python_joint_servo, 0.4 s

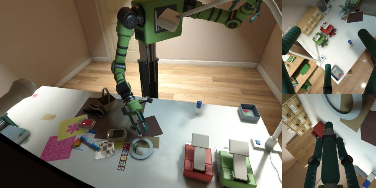R joints -14 16 20 107 -144 47 -110, 480 -381 832, 81 1 -59, -59 -1 -81, 33. L joints 61 45 -19 101 -70 87 -28, 483 139 1256, 17 -87 -46, -98 -18 -1, 102. Torso joints 781. Camera 895 -568 1385, -73 34 -60, 48 87 -9
right.servo_j([-0.242, 0.279, 0.354, 1.869, -2.517, 0.817, -1.923])
right.gripper.move(0.033)
left.servo_j([1.056, 0.783, -0.325, 1.765, -1.214, 1.523, -0.485])
left.gripper.move(0.102)
torso.move(0.781)

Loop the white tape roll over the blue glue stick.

right.servo_j([-0.192, 0.251, 0.315, 1.795, -2.556, 0.777, -1.929])
left.servo_j([1.058, 0.783, -0.325, 1.763, -1.214, 1.524, -0.485])
